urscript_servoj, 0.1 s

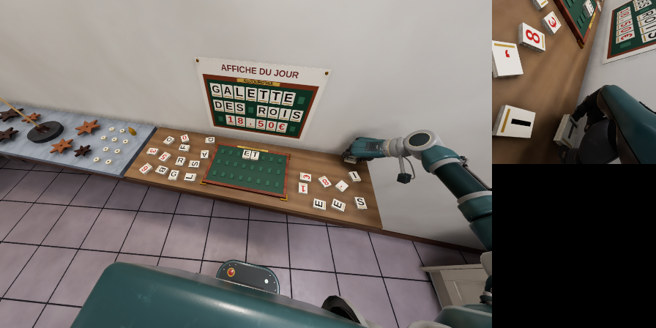R joints 53 60 -58 73 109 -56 -95, 609 -330 920, 40 -6 -92, 12 99 -1, 23, tips 15 20 124, 15 72 125, 6 44 68, -10 40 60, -21 40 54. Torso joints 756. Base. Camera 124 9 1466, 55 12 -82, 21 -98 0
servoj([0.9174, 1.0438, -1.0162, 1.2740, 1.8987, -0.9819, -1.6622])
rq_move(194)
set_thumb([0.015, 0.020, 0.124])
set_index([0.015, 0.072, 0.125])
set_middle([0.006, 0.044, 0.068])
set_ring([-0.010, 0.040, 0.060])
set_little([-0.021, 0.040, 0.054])
set_torso([0.756])
set_base([0.000, 0.000, 0.0000])

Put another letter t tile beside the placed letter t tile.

servoj([0.9426, 1.0911, -1.0871, 1.4959, 1.7143, -0.8188, -1.2694])
rq_move(231)
set_thumb([0.016, 0.023, 0.124])
set_index([0.015, 0.070, 0.125])
set_middle([0.006, 0.044, 0.066])
set_ring([-0.010, 0.041, 0.059])
set_little([-0.021, 0.041, 0.053])
set_base([0.000, 0.000, -0.0001])
